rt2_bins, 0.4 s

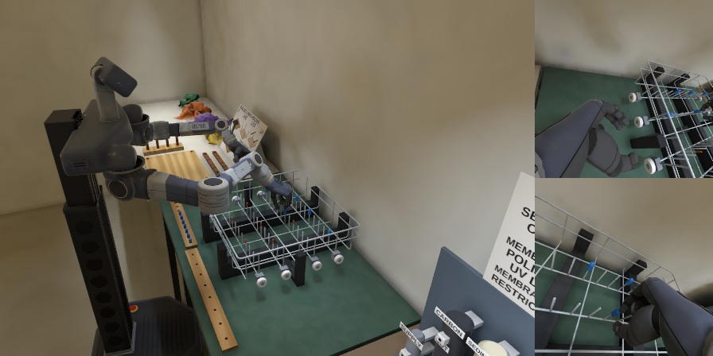R 620 -119 164, 3 0 -100, 98 -18 3, 7, tips 15 30 125, 16 62 124, 7 44 71, -10 41 64, -21 40 57. L 535 252 172, -16 -87 -47, -90 -6 43, 46, tips 14 -16 124, 23 -77 125, 6 -78 125, -10 -40 66, -22 -39 59. Base. Camera 263 -1349 986, 21 85 -48, 97 -23 0

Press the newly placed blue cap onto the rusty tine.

0 128 128 128 128 128 128 227 128 127 128 128 131 129 127 128 130 128 128 129 127 128 129 128 128 128 128 128 128 132 128 128 128 128 128 128 128 128 128 128 128 128 128 128 128 128 128 128
